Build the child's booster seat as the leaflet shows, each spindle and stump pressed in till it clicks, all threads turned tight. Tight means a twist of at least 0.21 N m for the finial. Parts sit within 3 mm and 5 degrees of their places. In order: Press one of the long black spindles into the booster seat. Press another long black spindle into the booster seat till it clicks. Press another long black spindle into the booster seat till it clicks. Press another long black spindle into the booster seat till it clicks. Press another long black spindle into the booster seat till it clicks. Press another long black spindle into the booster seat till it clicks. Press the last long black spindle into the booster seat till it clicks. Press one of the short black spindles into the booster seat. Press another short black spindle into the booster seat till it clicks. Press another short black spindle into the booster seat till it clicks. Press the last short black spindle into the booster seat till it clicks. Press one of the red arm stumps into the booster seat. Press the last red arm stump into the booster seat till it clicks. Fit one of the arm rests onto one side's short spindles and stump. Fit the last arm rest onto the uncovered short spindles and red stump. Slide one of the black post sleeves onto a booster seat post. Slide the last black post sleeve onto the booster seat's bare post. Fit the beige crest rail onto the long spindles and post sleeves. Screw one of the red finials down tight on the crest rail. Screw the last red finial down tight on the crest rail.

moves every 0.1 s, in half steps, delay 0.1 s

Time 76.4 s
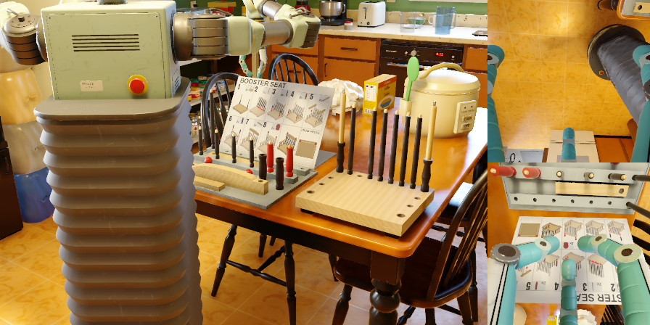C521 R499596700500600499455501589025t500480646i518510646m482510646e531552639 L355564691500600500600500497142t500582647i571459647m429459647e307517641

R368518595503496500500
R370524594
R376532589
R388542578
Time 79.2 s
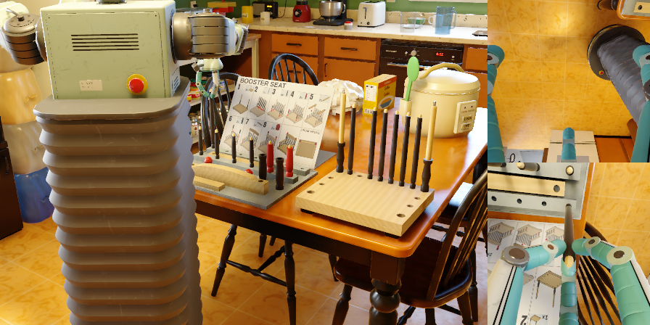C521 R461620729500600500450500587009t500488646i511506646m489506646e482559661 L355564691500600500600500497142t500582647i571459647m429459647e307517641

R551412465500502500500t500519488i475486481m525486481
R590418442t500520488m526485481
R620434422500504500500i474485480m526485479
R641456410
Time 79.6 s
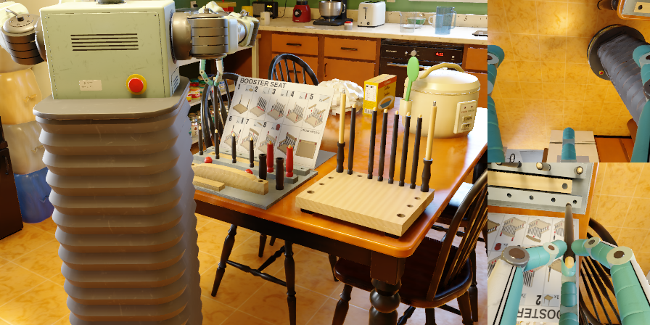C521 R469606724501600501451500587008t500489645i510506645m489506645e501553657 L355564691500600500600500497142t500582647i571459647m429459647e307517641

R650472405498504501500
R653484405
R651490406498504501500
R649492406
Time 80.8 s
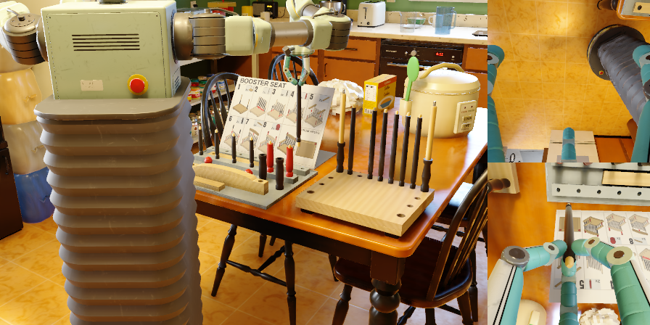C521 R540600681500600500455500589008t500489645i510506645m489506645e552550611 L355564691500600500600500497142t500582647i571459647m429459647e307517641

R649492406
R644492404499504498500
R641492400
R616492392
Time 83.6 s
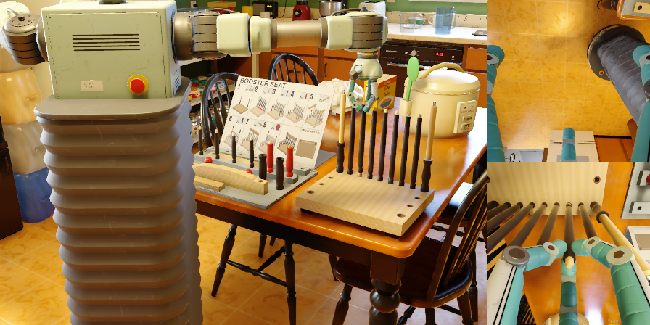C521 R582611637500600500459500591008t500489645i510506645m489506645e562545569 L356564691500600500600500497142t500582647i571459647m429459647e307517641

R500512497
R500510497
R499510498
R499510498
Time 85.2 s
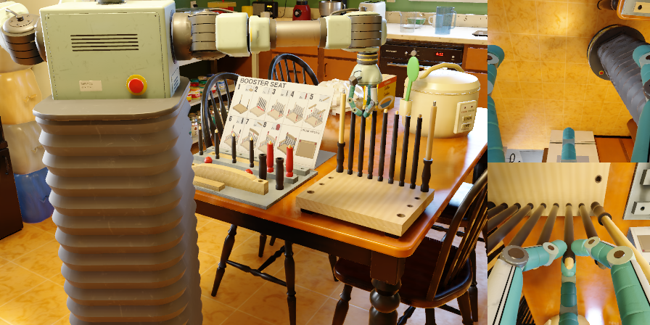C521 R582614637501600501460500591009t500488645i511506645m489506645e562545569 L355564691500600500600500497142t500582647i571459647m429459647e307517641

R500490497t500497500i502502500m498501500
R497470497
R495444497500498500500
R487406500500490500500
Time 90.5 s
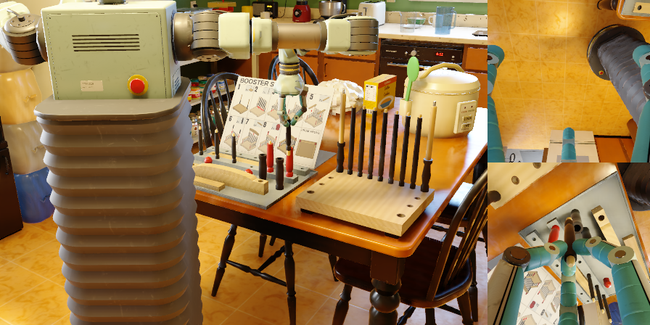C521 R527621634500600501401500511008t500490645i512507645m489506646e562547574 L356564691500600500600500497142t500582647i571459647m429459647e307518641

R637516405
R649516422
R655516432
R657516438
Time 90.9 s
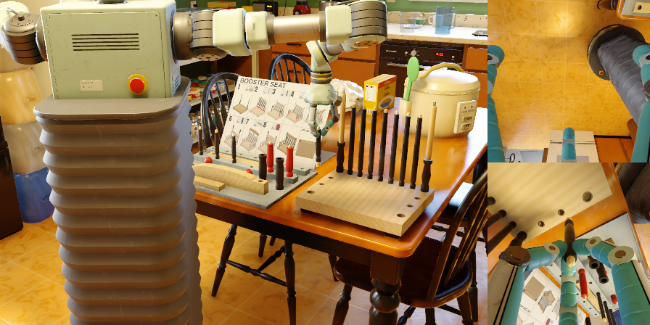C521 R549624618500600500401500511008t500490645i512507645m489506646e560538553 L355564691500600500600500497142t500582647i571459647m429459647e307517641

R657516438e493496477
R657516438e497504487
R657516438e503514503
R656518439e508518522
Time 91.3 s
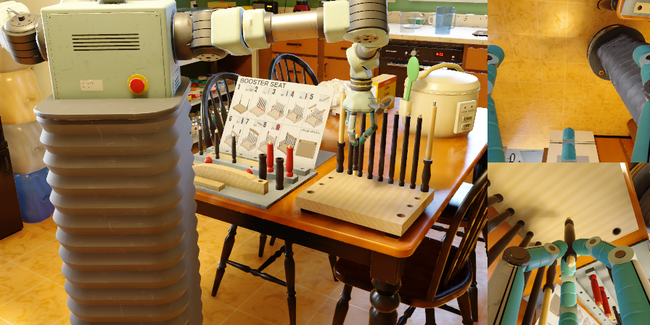C521 R575627608500600500401500512008t500490645i512507645m489506646e558536547 L356564691500600500600500497142t500582647i571459647m429459647e307518641

R654522441e512530537
R645526446
R628530453
R593532464
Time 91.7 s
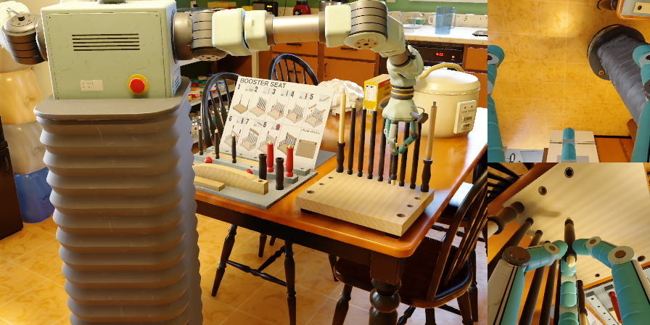C521 R601631599499600500401499512008t500490645i512507645m489506646e559540551 L356564691500600500600500497142t500582647i571459647m429459647e307517641

R559532477
R528522487
hold
hold
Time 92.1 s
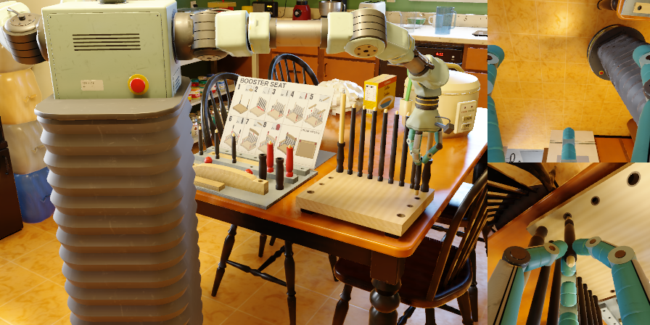C521 R614637594500600500401500511008t500490645i512507645m489506646e561545560 L356564691500600500600500497142t500582647i571459647m429459647e307518641

hold
hold
hold
R499498498
R497502500
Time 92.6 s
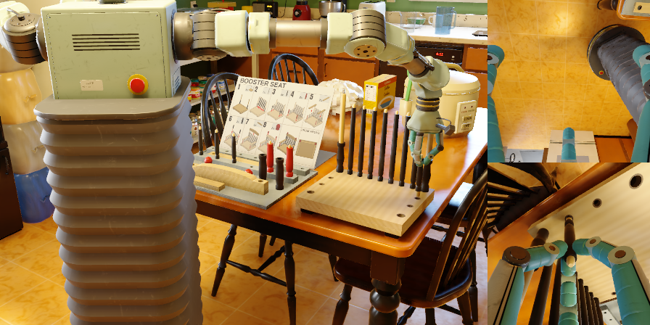C521 R614638594500600500401500511008t500490645i512507645m489506646e561545560 L356564691500600500600500497142t500582647i571459647m429459647e307517641

R496504498
R496506498
R497506497
R499508498i477485483m524487483
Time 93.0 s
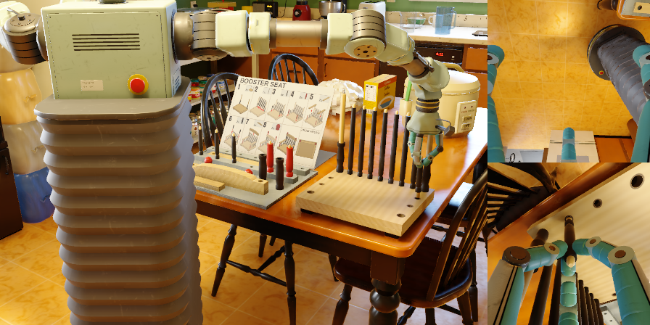C521 R614639594500600500401500511008t500490645i512507645m489506646e561545561 L356564691500600500600500497142t500582647i571459647m429459647e307517641

R499510498
R499512498
R499512498
R500510500
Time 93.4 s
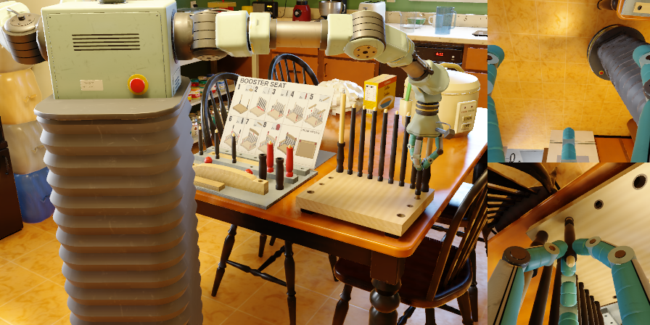C521 R614641594500600500401500511008t500490645i512507645m489506646e561547563 L356564691500600500600500497142t500582647i571459647m429459647e307517641

R500510500
R500510500
R499512498
R497512497
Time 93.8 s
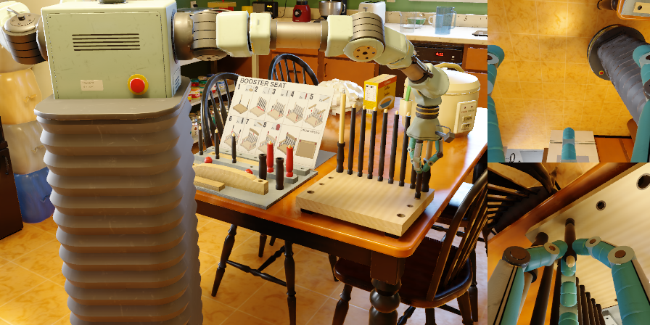C521 R615643594500600500401500511008t500490645i512507645m489506646e561548565 L356564691500600500600500497142t500582647i571459647m429459647e307517641

R497512497
R497516497
R499516498
Rt500519488i477485483m525487482
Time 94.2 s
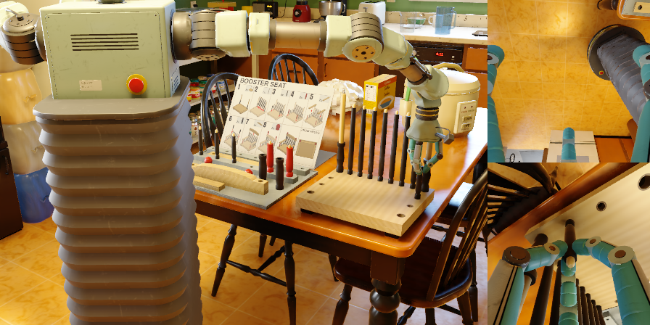C521 R615644594501600501401501512008t500490645i511507645m489506645e561548565 L355564691500600500600500497142t500582647i571459647m429459647e307517641

Ri475486482m526486481
hold
Rt500520488i474485481m527485480
hold
R497510500t500510494i486492491m515492491
R497500500t500499500i499500500m501500500
R497496500t500499500i501501500m499501500
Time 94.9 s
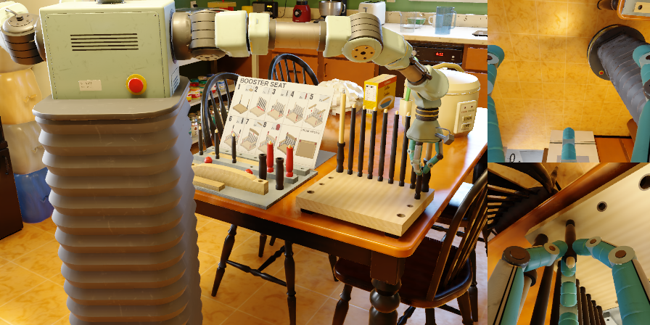C521 R615644594501600501401501512009t500489645i512507645m489506645e561548566 L355564691500600500600500497142t500582647i571459647m429459647e307517641

R499494498t500498500i502501500m498501500
R499482498t500497500i502502500m497502500
R496460498i502501500
R488434502500500500500t500498500i502501500
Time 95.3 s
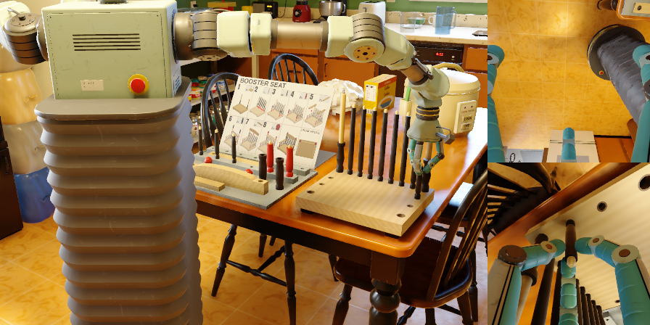C521 R615643594500600500401500511015t500486645i515509645m486508646e561548565 L356564691500600500600500497142t500582647i571459647m429459647e307517641

R476414509t500498500i501500500
R454414529t500497500m498501500e492468450
R422424553t500496501i501500501
R391446576t500496501i502501501m497502501
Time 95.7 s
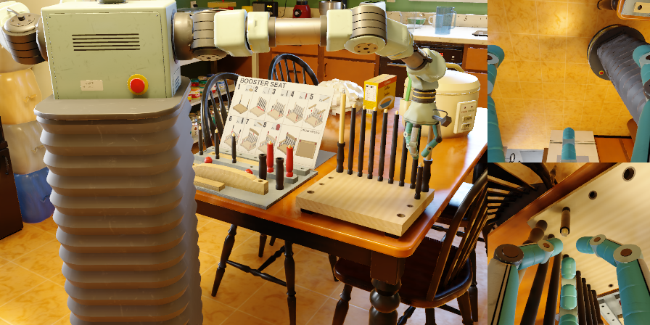C521 R609629598500600500401500511020t500482645i516509646m484509646e560541555 L355564691500600500600500497142t500582647i571459647m429459647e307518641

R373464589t500497501
R366480595
R363490595
R361498596
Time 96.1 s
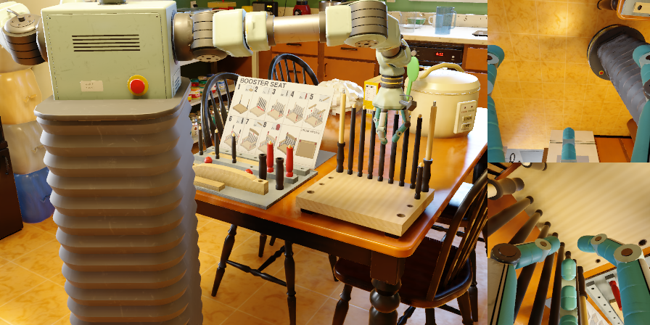C521 R591625611501600500401501511025t500480646i518510646m482510647e560539553 L355564691500600500600500497142t500582647i571459647m429459647e307518641

R361502593
R363504595
R363504595
R363504595
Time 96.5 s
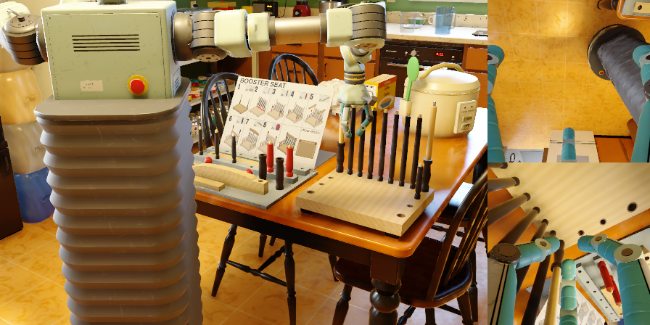C521 R568626627501600500401501511025t500480646i518510646m482510647e561541560 L356564691500600500600500497142t500582647i571459647m429459647e307518641

R361504596
R361502596
R360502594e491550617
R361502593e482544625
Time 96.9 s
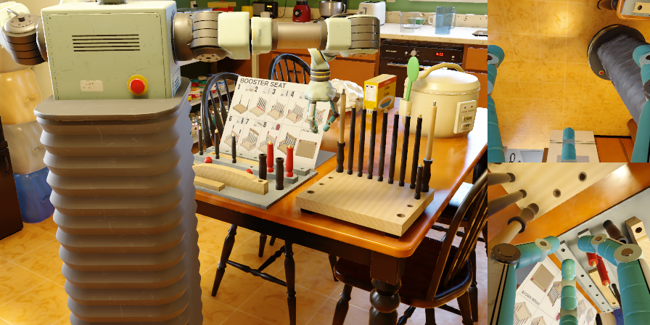C521 R546627644500600500401500511025t500480646i518510646m482510647e562548575 L356564691500600500600500497142t500582647i571459647m429459647e307518641

R363502595e472542634
R363504595
R363504595
R363504595
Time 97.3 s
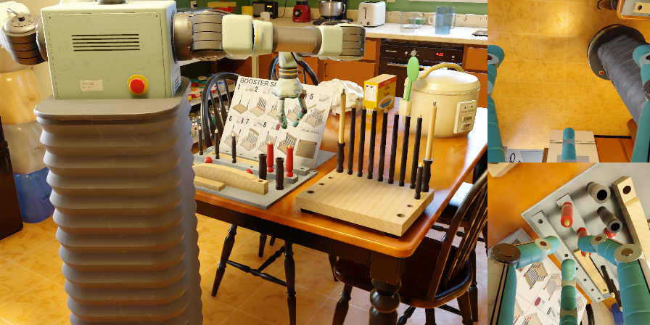C521 R523628659500600500401500511025t500480646i518510646m482510647e558555596 L356564691500600500600500497142t500582647i571459647m429459647e307517641

R363506595
R361510593
R364516593
R372524587
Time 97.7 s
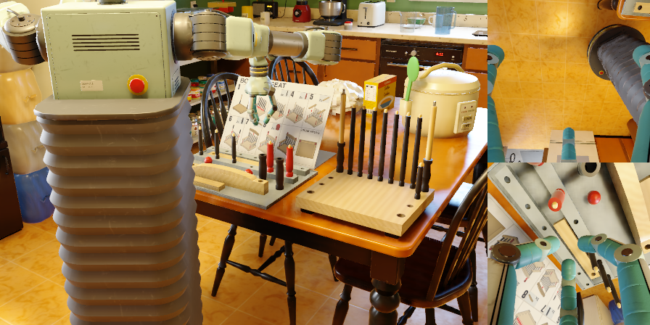C521 R501630676500600500401500511025t500480646i518510646m482510647e547562618 L355564691500600500600500497142t500582647i571459647m429459647e307517641

R385536578
R413546558
R447550534
R476542515
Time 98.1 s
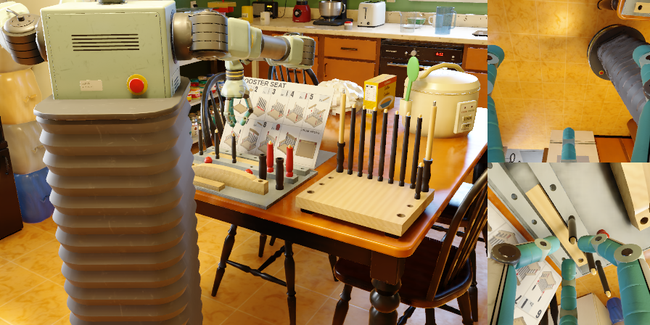C521 R483636688500600499401501511025t500480646i518510646m482510647e531568635 L355564691500600500600500497142t500582647i571459647m429459647e307517641

hold
R499510498
hold
hold
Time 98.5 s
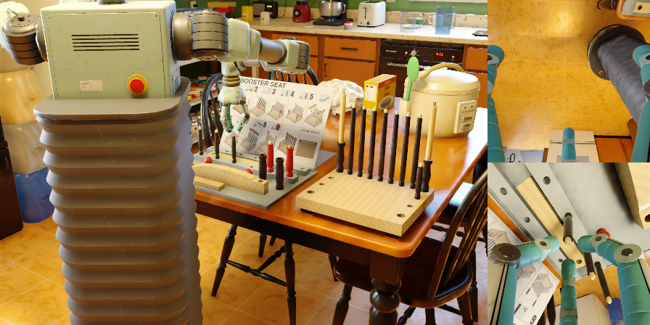C521 R481641689500600500401500511025t500480646i518510646m482510647e528571637 L355564691500600500600500497142t500582647i571459647m429459647e307517641

hold
hold
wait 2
R502498496
hold
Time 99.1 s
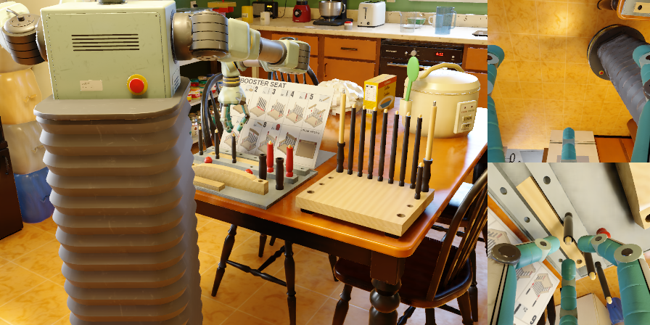C521 R481641690500600500401500511025t500480646i518510646m482510647e528571637 L355564691500600500600500497142t500582647i571459647m429459647e307517641

hold
hold
R500514497
R500530497
R500544497
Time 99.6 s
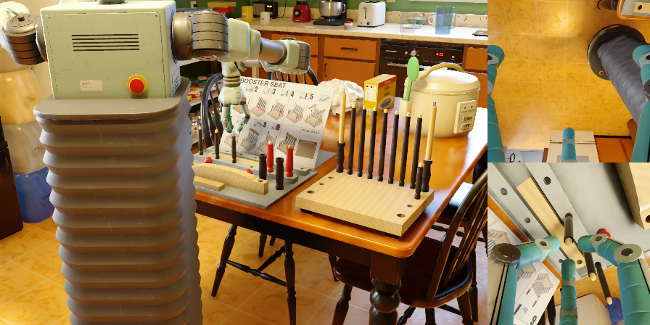C521 R481641689500600500401500511025t500480646i518510646m482510647e528572637 L355564691500600500600500497142t500582647i571459647m429459647e307517641

R500546497t500503500i497498500m504498500
R500536497t500509500i496498500m505498500
R500524497t500504500i496498500m505497500
Rt500504500i496498500m505497500
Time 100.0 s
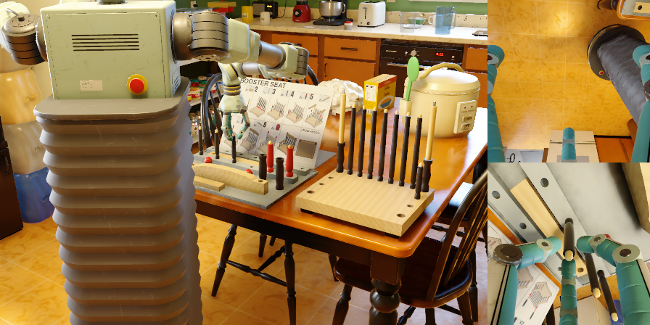C521 R481649689500600500401500511017t500485646i515509646m485509647e526576636 L355564691500600500600500497142t500582647i571459647m429459647e307517641

Rt500503500i496498500m504497500
R499498498t500502500i498499500m501499499
R499494498t500509495i488493493m513493492
R500474497t500517489i477487483m524486482
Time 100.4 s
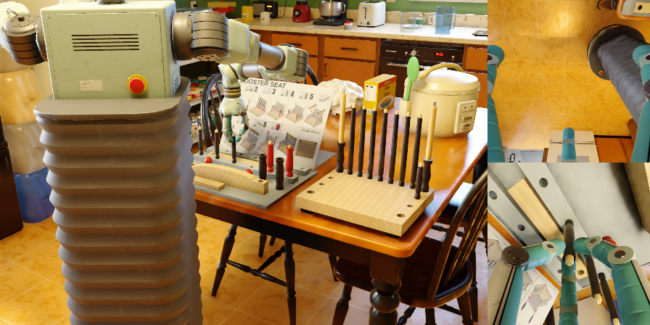C521 R481650689500600500401500511012t500487647i513507647m488507647e526577636 L355564691500600500600500497142t500582647i571459647m429459647e307517641

R502446496t500519488i475486481m526485481
R508406491i476486482m524486482
R519376482t500519488i475485481m526485480
R542366460t500520488i474485480m527485479
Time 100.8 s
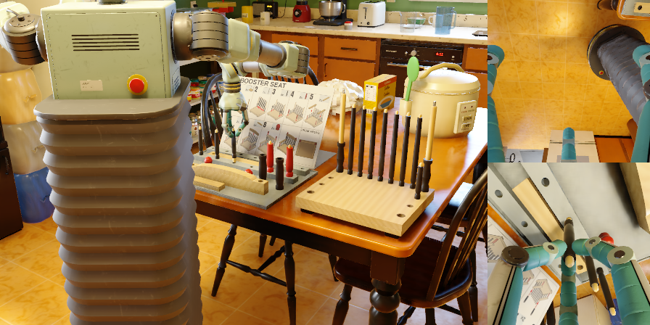C521 R482644689500600500401500511008t500489645i511506645m490506646e528573636 L355564691500600500600500497142t500582647i571459647m429459647e307517641

R565372437
R588402412
R607430397
R619464387
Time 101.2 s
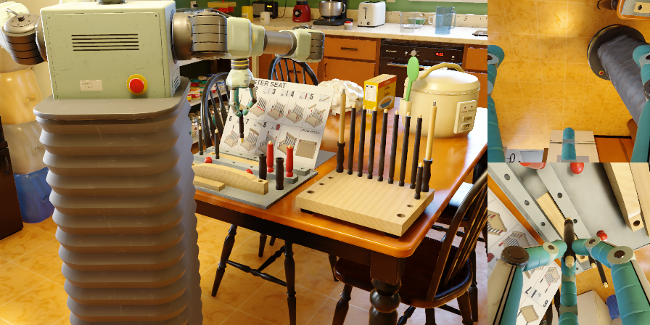C521 R493622679500600501401500511008t500489645i511506645m490506646e543559624 L355564691500600500600500497142t500582647i571459647m429459647e307517641

R622484384
R624502383
R622508381
R622514381
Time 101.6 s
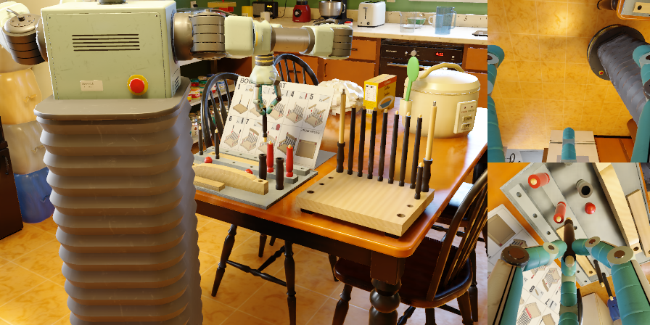C521 R513619660500600501401500511008t500489645i511506645m490506646e556555600 L355564691500600500600500497142t500582647i571459647m429459647e307518641

R621514383
R622514384
R623514386
R626514386
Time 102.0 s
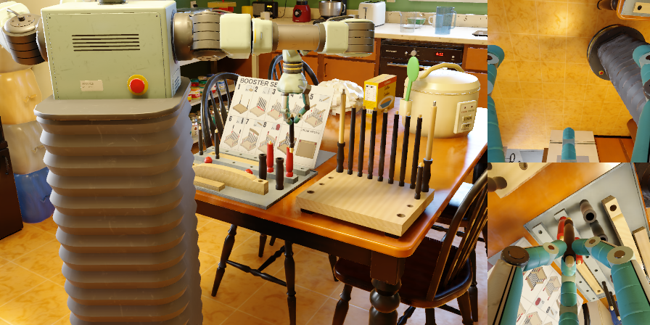C521 R533622641500600500401500511008t500489645i511506645m490506646e562548575 L356564691500600500600500497142t500582647i571459647m429459647e307518641

R626514386e495454379
R627512390e488464387
R627512390
R628514392
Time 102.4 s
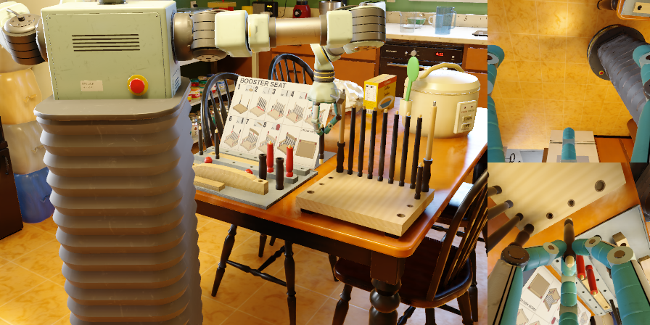C521 R552625625500600500401500511008t500489645i511506645m490506646e561542559 L356564691500600500600500497142t500582647i571459647m429459647e307518641

R630514390
R628514392
R628516392e487490456
R628518392e492500472
